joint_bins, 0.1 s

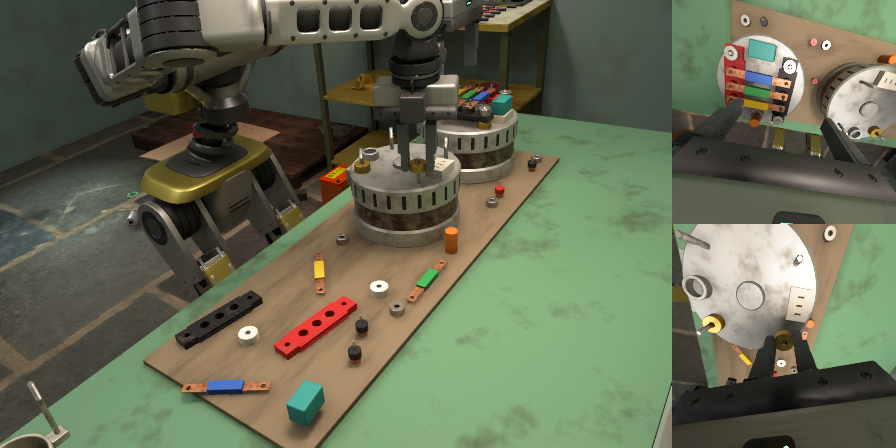R joints 111 15 -109 74 -67 83 -59, 505 -54 986, 0 0 -100, 92 40 0, 25. L joints 114 41 -96 96 -71 97 -124, 444 177 1053, 0 0 -100, 0 -100 0, 110. Torso joints 371. Base. Camera 890 -689 1338, -56 64 -52, 79 61 -10

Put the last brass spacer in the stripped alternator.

126 128 127 129 126 126 129 43 128 128 128 128 128 128 128 255 128 128 128 128
